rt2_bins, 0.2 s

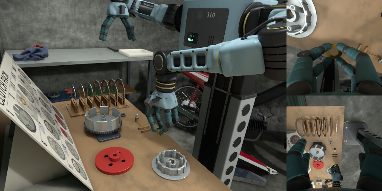R 349 -251 300, 0 0 -100, -100 0 0, 112, tips 19 -66 131, 19 66 131, -19 66 131, -19 -66 131. L 336 96 49, 0 0 -100, 34 -94 0, 10, tips 19 12 131, 19 -14 131, -19 -14 131, -19 12 131. Base. Camera 689 562 391, -47 -80 -37, -87 49 6

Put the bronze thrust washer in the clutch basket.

0 128 128 128 128 128 128 0 128 128 128 128 128 128 128 128 128 128 128 128 139 117 147 128 128 128 255 128 128 128 128 128 128 128 128 128 128 128 128 128 128 128
